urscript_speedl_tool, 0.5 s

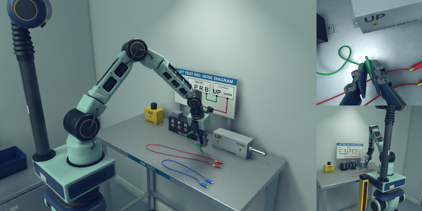R 222 668 1230, 22 94 25, 76 0 -65, 12. Base. Camera 738, -1 35 94, 100 2 0

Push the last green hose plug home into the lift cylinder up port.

speedl(in_tool([0.010, 0.019, 0.013, -0.01, 0.00, 0.06]), a=5)
rq_move(255)
set_base([0.000, 0.000, 0.000])
